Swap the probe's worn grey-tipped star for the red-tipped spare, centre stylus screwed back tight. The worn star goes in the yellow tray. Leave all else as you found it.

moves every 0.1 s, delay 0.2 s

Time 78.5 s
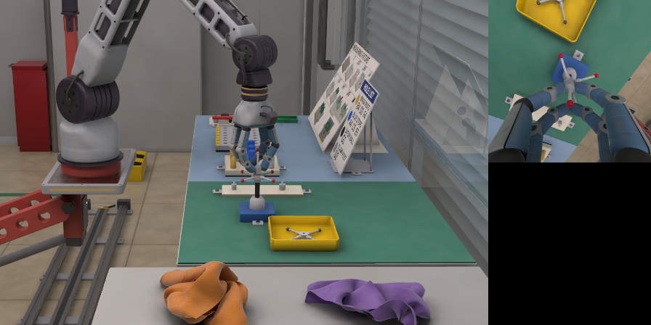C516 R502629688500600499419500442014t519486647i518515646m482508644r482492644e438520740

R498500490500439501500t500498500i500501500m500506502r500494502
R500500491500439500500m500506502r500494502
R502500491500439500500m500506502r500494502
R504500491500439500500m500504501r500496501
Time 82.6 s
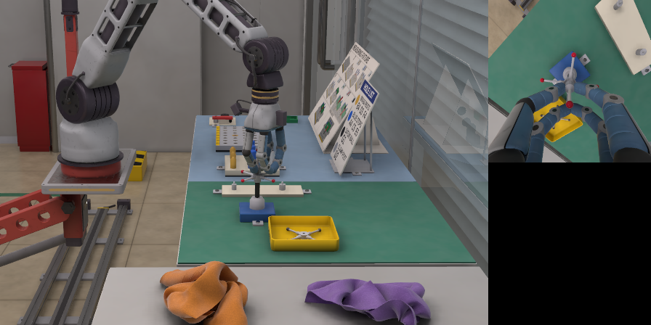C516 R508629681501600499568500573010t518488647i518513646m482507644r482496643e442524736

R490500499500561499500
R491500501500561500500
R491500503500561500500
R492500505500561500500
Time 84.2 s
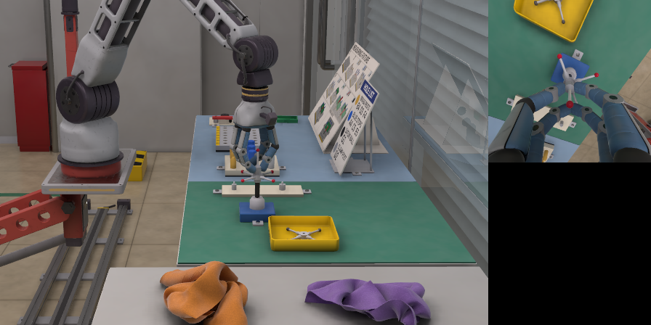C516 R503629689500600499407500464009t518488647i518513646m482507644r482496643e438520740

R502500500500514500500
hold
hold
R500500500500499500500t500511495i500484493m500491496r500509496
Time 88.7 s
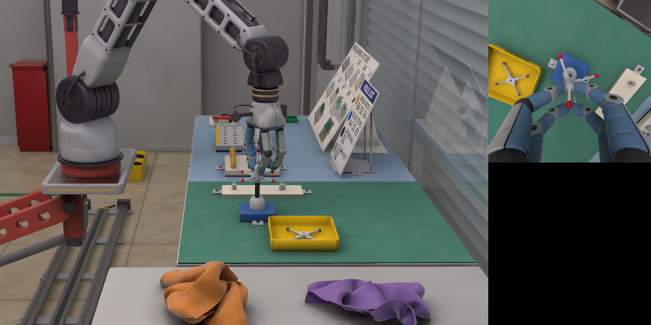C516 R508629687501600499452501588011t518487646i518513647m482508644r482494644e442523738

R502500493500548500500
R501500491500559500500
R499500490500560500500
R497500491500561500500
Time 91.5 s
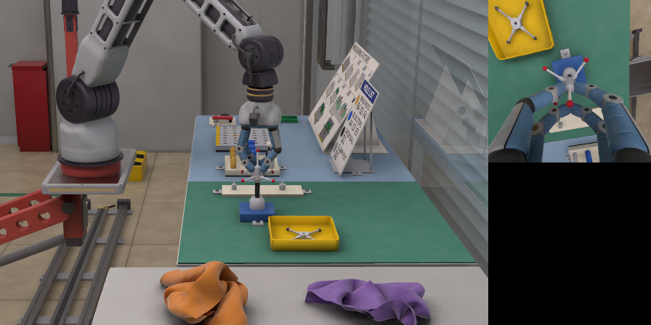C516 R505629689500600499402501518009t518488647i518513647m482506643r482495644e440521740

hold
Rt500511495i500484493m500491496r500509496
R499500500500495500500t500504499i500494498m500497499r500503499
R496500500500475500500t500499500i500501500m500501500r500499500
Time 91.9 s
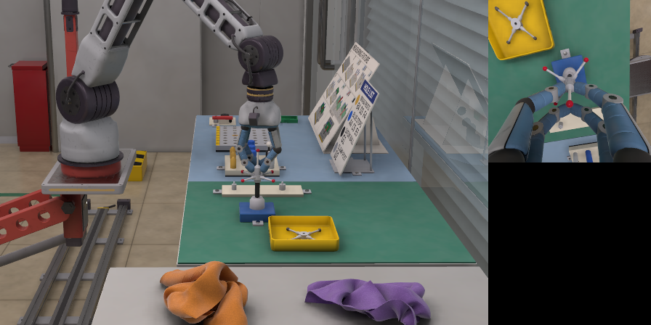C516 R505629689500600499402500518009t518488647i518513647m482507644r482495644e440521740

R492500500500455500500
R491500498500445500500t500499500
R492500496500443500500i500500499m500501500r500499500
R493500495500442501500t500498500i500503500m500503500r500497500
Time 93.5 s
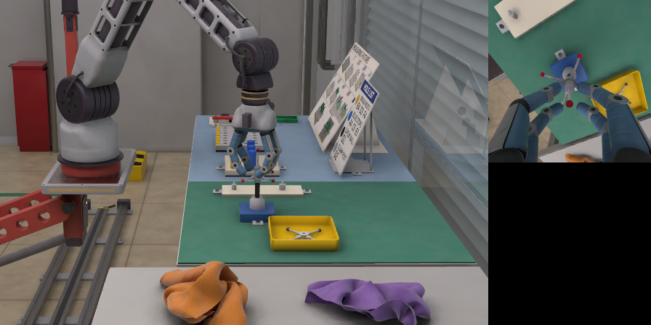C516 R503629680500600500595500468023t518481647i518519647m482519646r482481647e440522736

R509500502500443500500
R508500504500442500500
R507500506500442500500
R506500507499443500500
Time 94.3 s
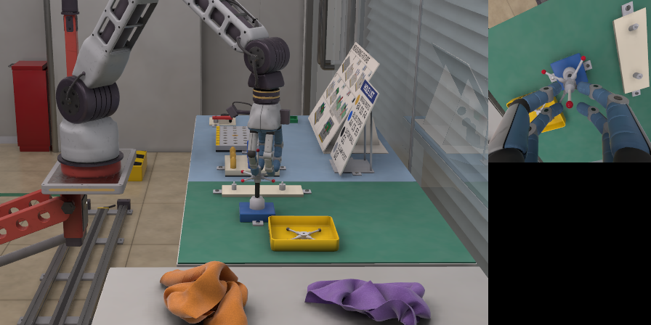C516 R509629684501600499520501598023t518481647i518519647m482519646r482481647e443524736

R497500508500447500500
R497500505500466500500
R499500502500487500500
hold
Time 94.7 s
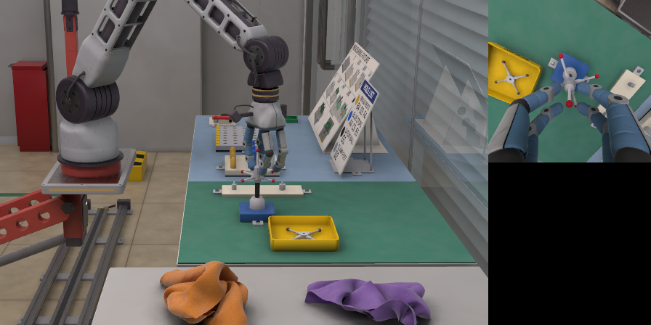C516 R508629687501600500445501583023t518481647i518519647m482519646r482481647e442523738

hold
Rt500502500i500498500m500499500r500502500
Rt500506500i500495500m500495500r500505500
Ri500495500
Rt500506500i500494500m500495500r500505500
Rt500505500i500494500m500495500r500505500
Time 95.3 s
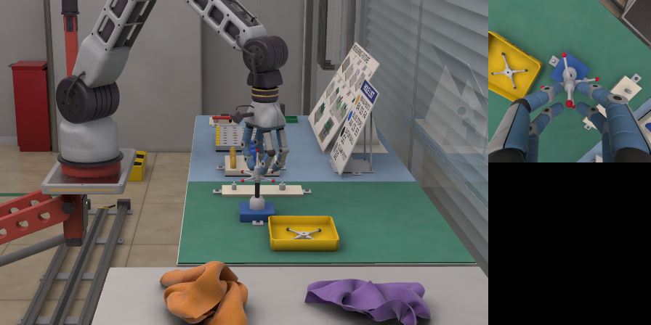C516 R508629687501600500441501580019t518483647i518518647m482518646r482483647e442522739

Rt500504498i500494498m500495498r500505498
Rt500512493i500482491m500484492r500516492
Rt500520489i500472484m500476486r500524486
R500500499500504500500t500521489i500471483m500478487r500522487
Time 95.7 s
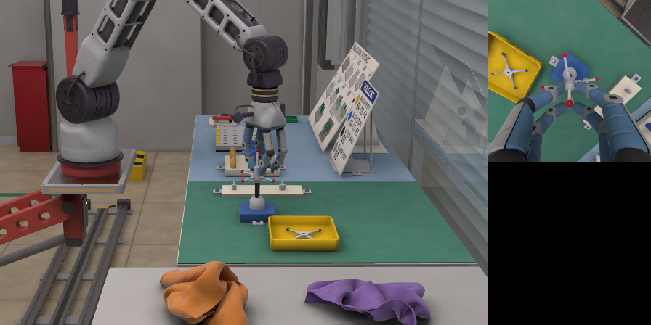C516 R508629687501600500441501581012t518487647i518514648m482511646r482489646e442522739

R502500496500523500500t500521489i500470483m500479488r500521488
R503499493500543500500r500521488
R502499492500554500500t500521489m500479488
R500500491500556500500
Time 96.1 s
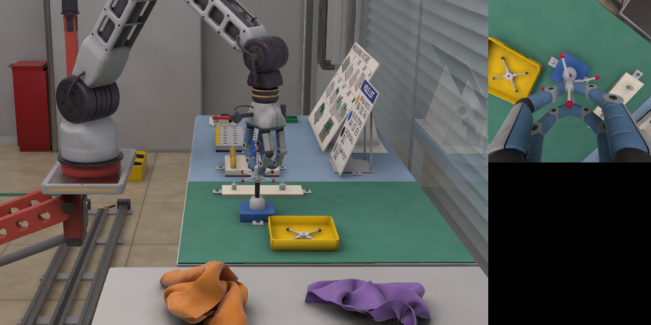C516 R508629687501600500452501588009t518488646i518513646m482505643r482495643e442523738

R499500491500556500500
R497499491500556500500
R495499492500557500500
R493499494500557500500
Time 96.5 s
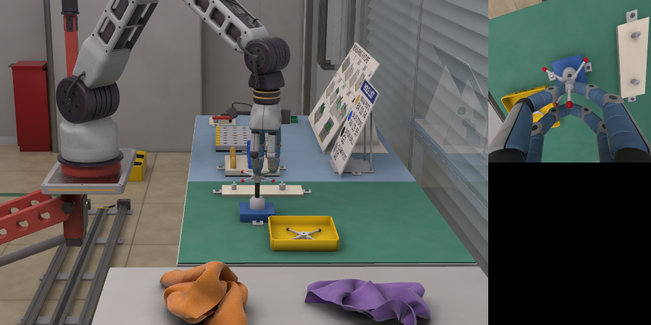C516 R509629683500600500540500592009t518488646i518513646m482505643r482495643e443524736

R492499495500556500500
R492499497500556500500
R491499498500556500500
R491500500500556499500
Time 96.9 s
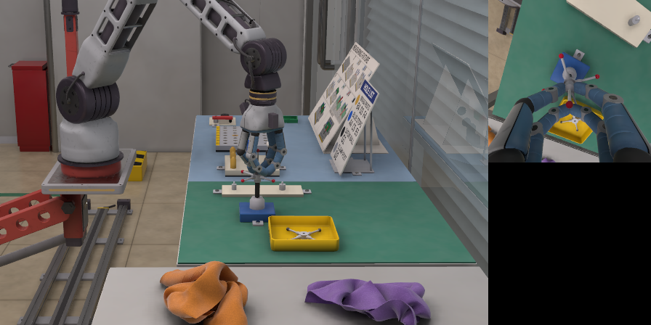C516 R506629680500600499591500541009t518488646i518513646m482505643r482495643e442524735

R491500502500556499500
R492499504501556500500
R493499506501556500500
R494499507500557500500
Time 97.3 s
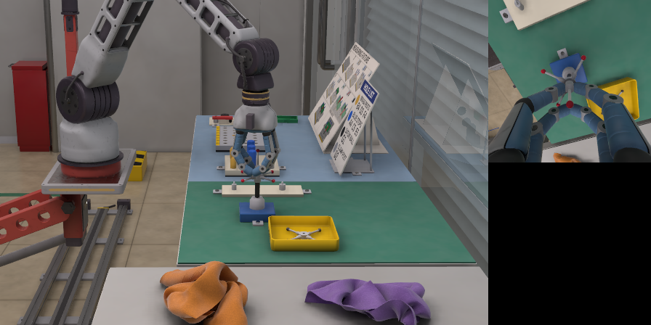C516 R502629680501600499592499461009t518488646i518513646m482505643r482495643e439522736

R496499508500557500500
R497500509500556500500
R499500509500556499500
R501499509500555499500
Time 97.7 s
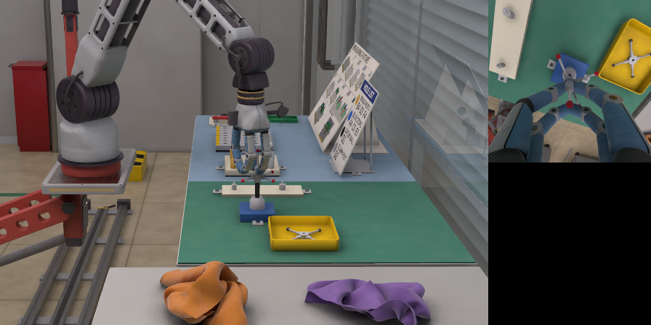C516 R500629683500600499533499405009t518488646i518513646m482505643r482495643e438521738

R502499508500550500500
R503499506500544500500
R504499505500541500500
R505499504500541499500t501518491i499473485m500482490r500518490
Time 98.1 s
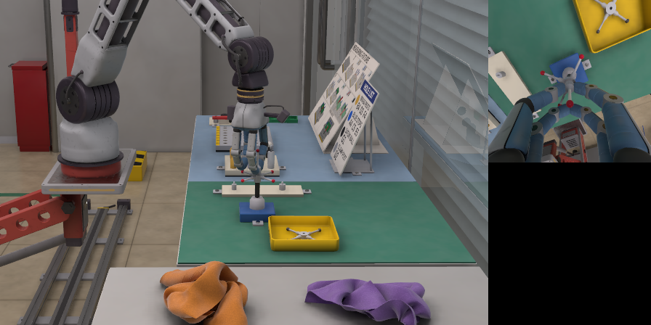C516 R500629687500600499456499410009t518488646i518513646m482505643r482495643e437520740

R505499504500541499500t501512495i499482492m500491496r500509496
R506499503500540500500t501509496i499486494m500495498r500505498
R506500502500540500500i499486494m500494498r500506498
R506500501500541499500t500510496i499485493m500493497r500507497
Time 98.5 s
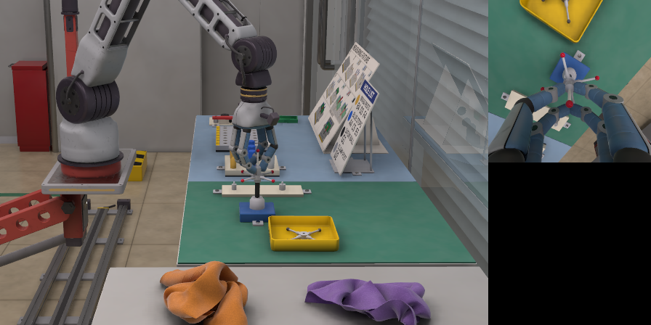C516 R502629689501600499413500451009t518488646i518513646m482505643r482495643e438520740

R506500501500541499500t500512496i499482492m500491496r500509496
R506500500500538500500t500513495i499481491m500489495r500511495
R504500500500524500500t501514494i499480490m500488494r500512494
R501500500500509500500i499480490
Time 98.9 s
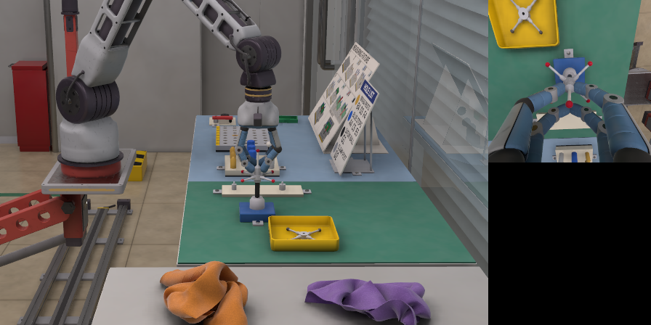C516 R505629689501600499401501516010t518488646i518513646m482506643r482494643e440521740

Rt501515493i499478489m500486493r500514493
Rt501518491i499475487m500483491r500517491
R500500499t501514494i499480491m500486493r500514493
Rt500505498i500493497m500495498r500505498
Rt500499500i500501500m500501500r500499500
R500500500
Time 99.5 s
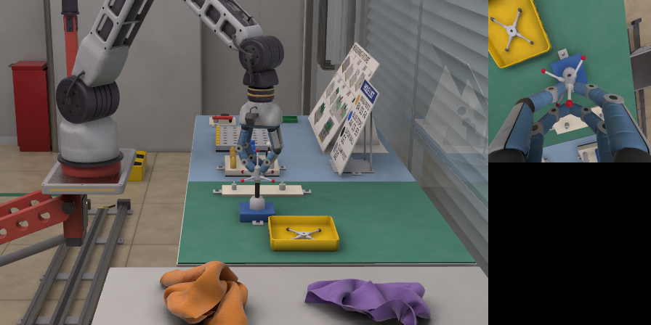C516 R506629689500600499405501530009t518488646i518513646m482505643r482495643e440521740

Rt500499500m500501500r500499500
Rt500499500i500500499m500501500r500499500
Rt500497500i500502500m500503500r500497500
Rt500493500i500507500m500508501r500491501
Rt501492500i500509500m500512502r500488502
Ri500507500m500511502r500489502
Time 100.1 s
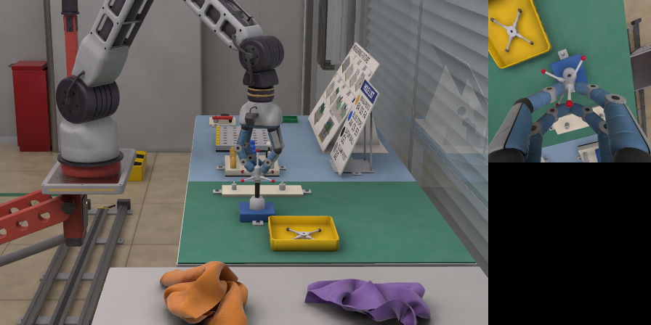C516 R506629689500600499405501530016t518484647i518516646m482509644r482491644e440521740

Ri500503501m500508502r500492502
hold
R500498500m500503501
R500490500
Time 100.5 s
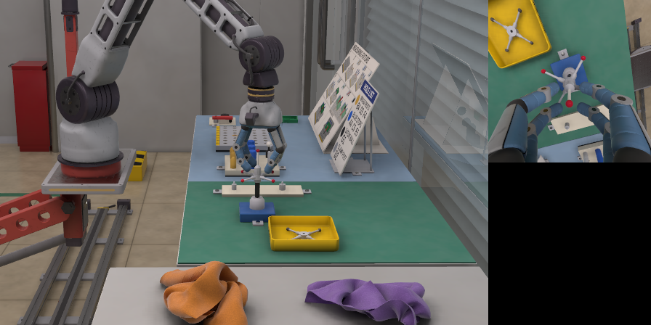C516 R506629689500600499405501530031t519477647i518523646m482520646r482480646e440521740

R500481500r500499500
R500470500
R500463500499499500500
R498464502495492500500
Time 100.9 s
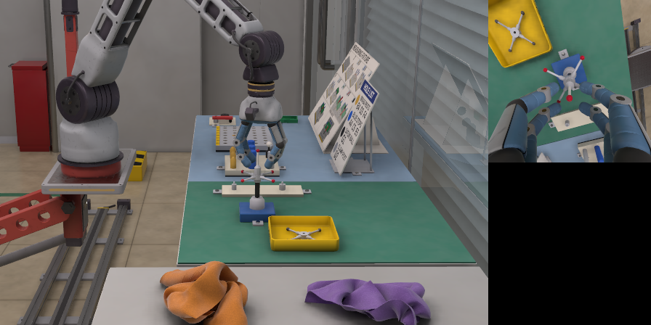C516 R506625689500600499405501530031t519477647i518523647m482523647r482478647e439520741

R496469504490484499500
R490474508486478498500
R484477511484475498500
R477480516483474498500
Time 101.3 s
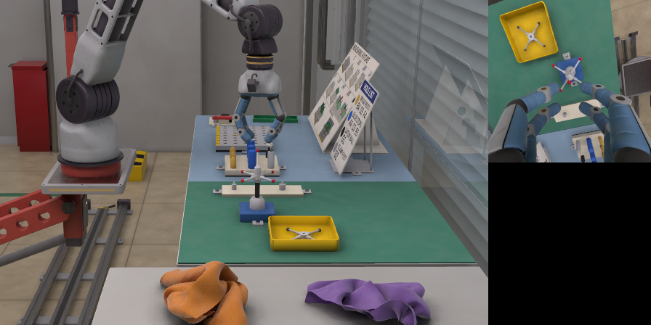C516 R505609690502599489401504514031t519477647i518523647m482523647r482477647e430513750

R471484520483475499500
R467487523485477499500
R467490523487479499500
R471493519490484499500
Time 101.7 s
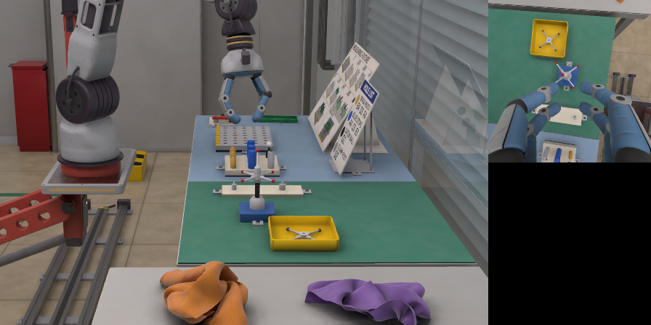C516 R494601697512594467403504476031t519477647i518523647m482523647r482477647e410506765

R479497514493489499500
R488499508496494500500
R494499504498497500500
hold
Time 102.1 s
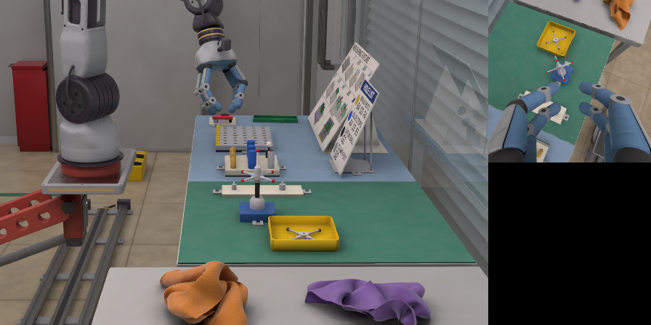C516 R485599704521589459410501456031t519477647i518523647m482523647r482477647e398504773

R499500500
hold
hold
R506502494502498502500t500502500i500497500m500498500r500502500
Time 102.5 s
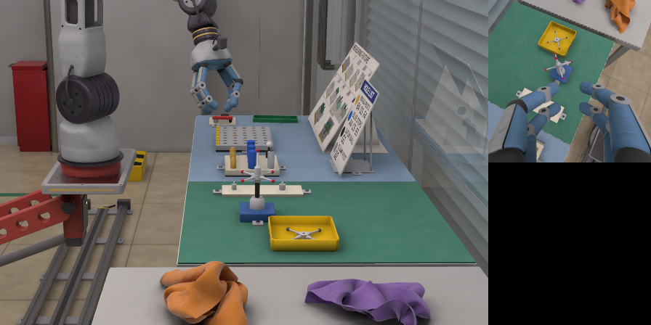C516 R483598705522588458411500454031t519477647i518523647m482523647r482477647e395504775

R513505488505496504500t500504499i500494498m500495499r500505499
R521509480510493508500t500509497i500486495m500487496r500513496
R525511476513489511500t500502499i500497499m500497499r500503499
R527514475516486512500t500498501i500504501m500503501r500497501
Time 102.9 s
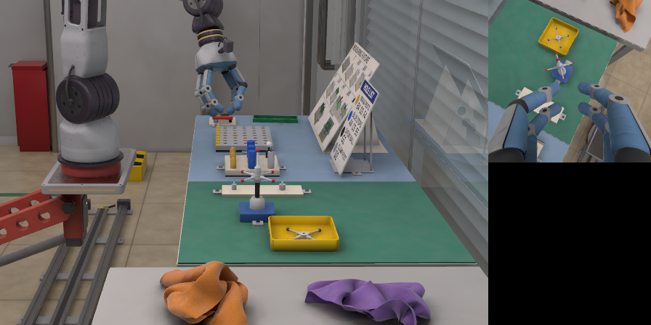C516 R486600701520591463413499450024t519480646i518519646m482520646r482480646e400504772

R525516477516486512500
R524522478515487512500t500498501
R520528482513489511500
R512533489508493506500
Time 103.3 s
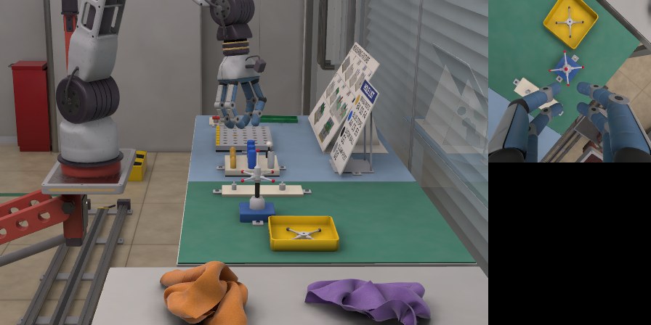C516 R497606692508599488425498434024t519480646i518520646m482520646r482480646e420509755

R505535496503497502500
R500533499
R500529500500500500500
R499521500
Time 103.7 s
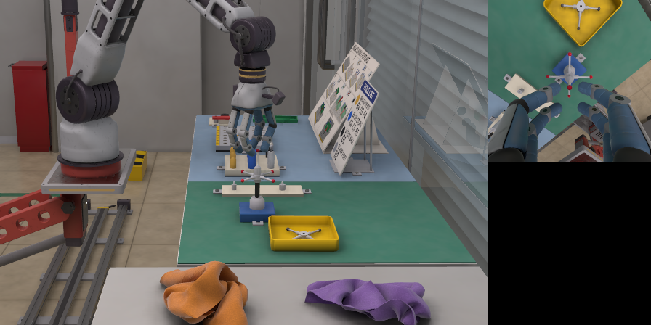C516 R501620688500600499431500427025t519480647i518521646m482520647r482480646e434517743

R500514500
R500507500
R500504500
hold
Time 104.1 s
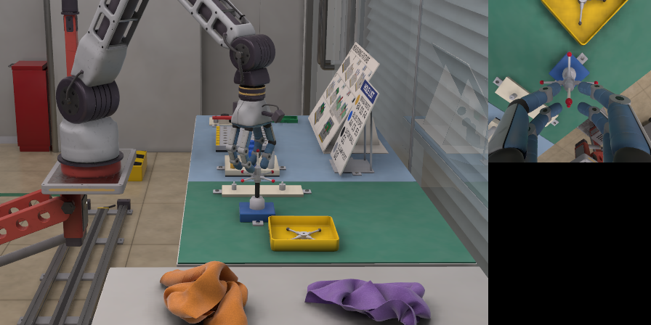C516 R501629688501600499431500428025t519480647i518521646m482520647r482480646e437519740

R500500500
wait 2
Rt500502500i500499500m500498500r500501500
Rt500505500i500496500m500495500r500505500
hold
Rt500505500i500496500m500495500r500505500
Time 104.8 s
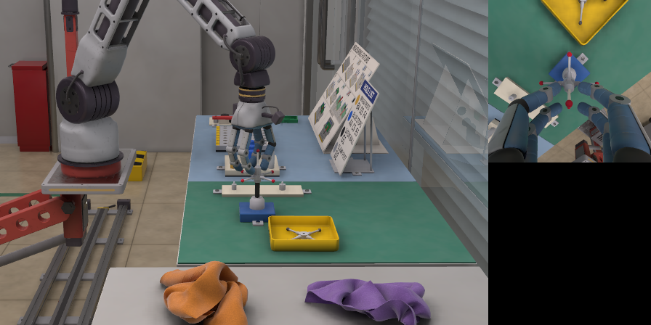C516 R501629688501600499431500428024t519481647i518520646m482520647r482480646e437520740

Rt500505500i500496500m500495500r500505500
Rt500505500i500496500m500495500r500505500
Rt500499500i500496500m500496500r500505500
Rt500502499i500501500m500499500r500501500
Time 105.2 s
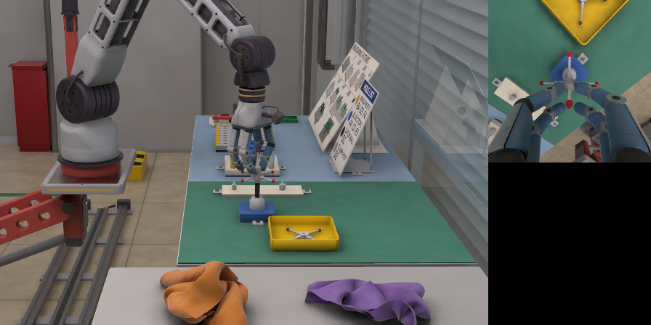C516 R501629688501600499431500428014t519486647i518515646m482513647r482486647e437520740

Rt500511496i500488495m500488495r500512495
Rt500520491i500476488m500476487r500523487
R500500500500501500500t500526486i500467481m500469480r500530480
R501500501500510500500t500524487i500469482m500475484r500525484
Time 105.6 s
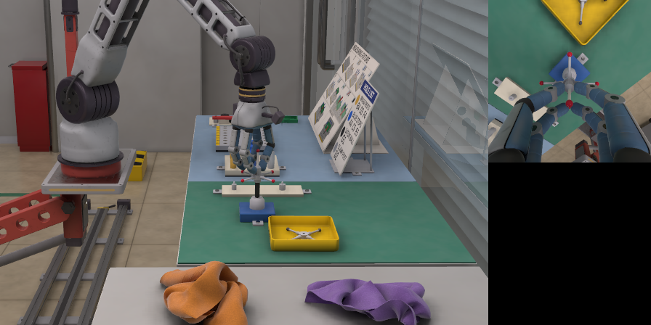C516 R501629688501600499431500427011t519487647i518514646m482506645r482493645e437520740

R502500502500519500500t500523488i500470483r500524486
R502500502500518500500i500470484m500476486
R501500501500512500500
R501500501500509500500
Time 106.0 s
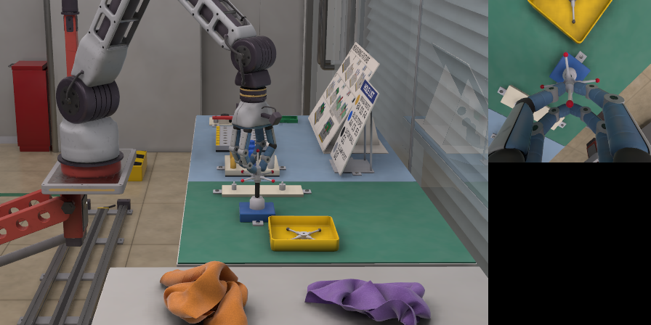C516 R502629688501600499420500440009t518488646i518513645m482505644r482495643e438520740

R500500500500498500500i500471484r500523486
hold
hold
hold
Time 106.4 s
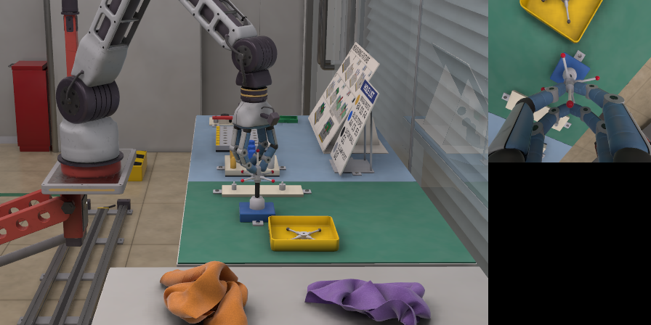C516 R502629688501600499417500444009t518489646i518513646m482505644r482495643e438520740

hold
Rt501516493i500478490m500483491r500517491
Rt500505498i500493498m500495498r500505498
Rt500499500i500500501m500501500r500499500
Ri500501500
Rt500500499
Rt500500499i500500499m500500499r500500499
Rt500497500i500503499m500502500r500497500
Rt500492500i500507500m500510501r500491501
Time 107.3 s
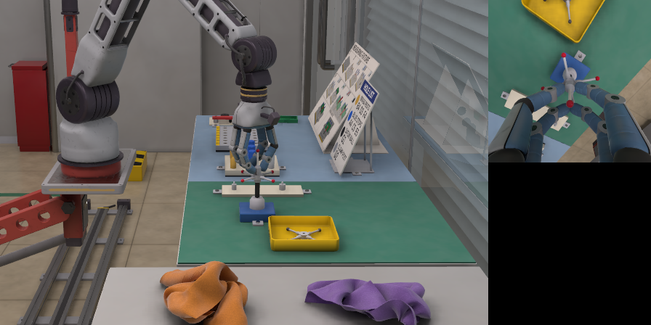C516 R502629688501600499417500444013t518486646i518515646m482507644r482493644e438520740

Rt501491500i500510500m500513502r500487502
Ri500507501m500512502r500488502
Ri500503500m500508501
Ri500499500r500496501
R500498500
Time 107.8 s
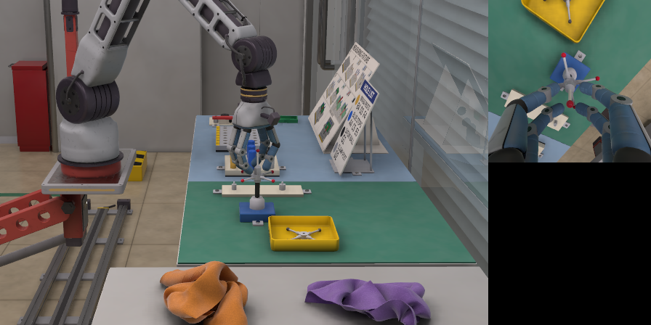C516 R502629688501600499417500444031t519477646i518524646m482519646r482480646e438520740

R500490500
R500480500
R500468500r500499500
R498459501499499499500
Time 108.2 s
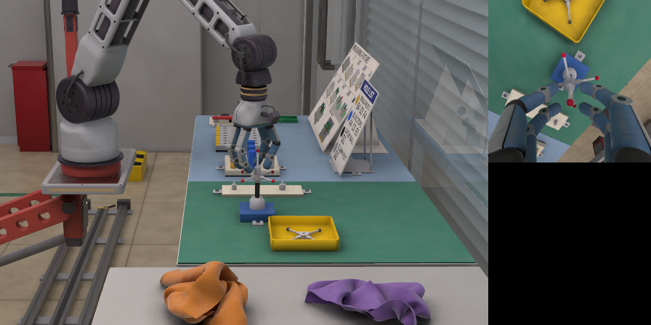C516 R502628688501600499417500444031t519477646i518523646m482522646r482478646e437519741

R494457504493494493500
R487461509487490487500
R476467517484488485500
R468474523484487485500
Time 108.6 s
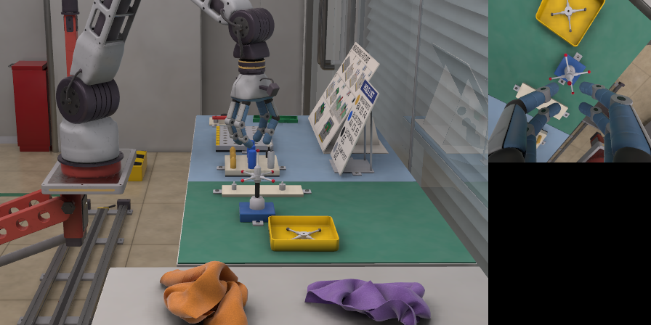C516 R500610690508599492421502439030t519477646i518523646m482522646r482477646e424511751

R466482524486489487500
R468489522490492490500
R475494517493494493500
R481496513495496496500
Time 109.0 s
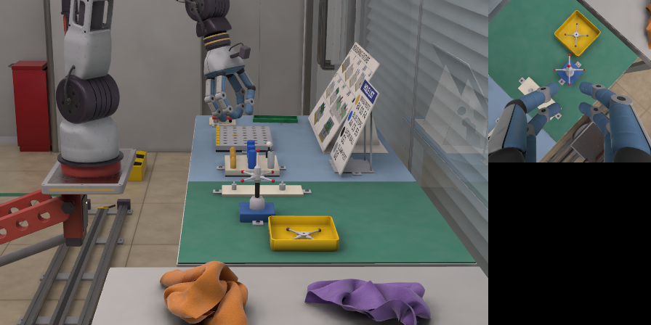C516 R490600697528593475431501427030t519477646i518523646m482522646r482477646e405505767

R489499508497498498500
R495500504
R499500501
hold
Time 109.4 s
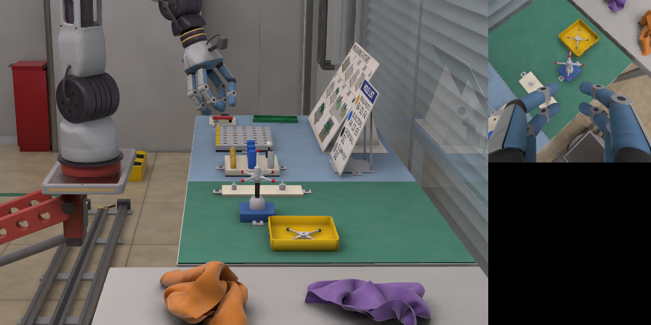C516 R482598703536588470436500423030t519477646i518523646m482522646r482477646e393504777

hold
hold
hold
hold
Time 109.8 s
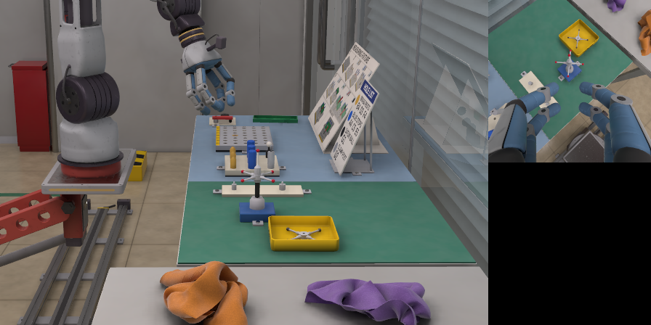C516 R481598704536588470436500423030t519477646i518523646m482522646r482477646e392504777

hold
hold
hold
hold
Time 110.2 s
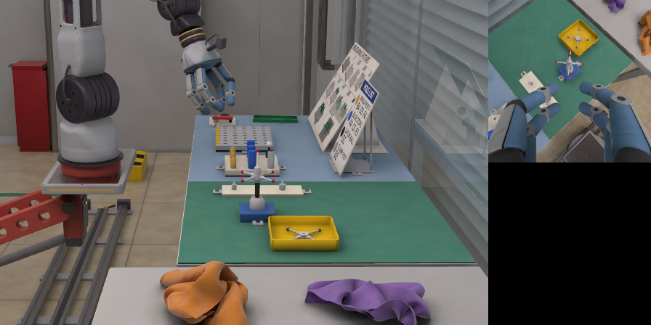C516 R481598704536588470436500423030t519477646i518523646m482522646r482477646e392504777

done
